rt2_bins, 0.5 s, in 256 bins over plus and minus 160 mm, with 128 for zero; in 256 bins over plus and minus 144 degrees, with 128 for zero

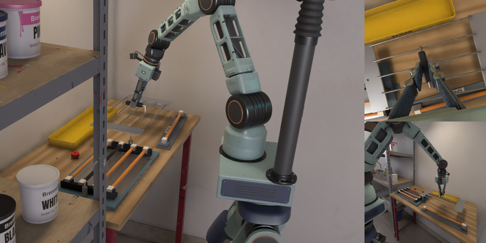R 457 -388 117, 31 -5 -95, -18 -98 -1, 15. Base. Camera 124 1335 795, 7 -92 -39, -99 -11 7

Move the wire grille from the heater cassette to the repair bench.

0 126 77 80 128 128 128 255 128 128 128
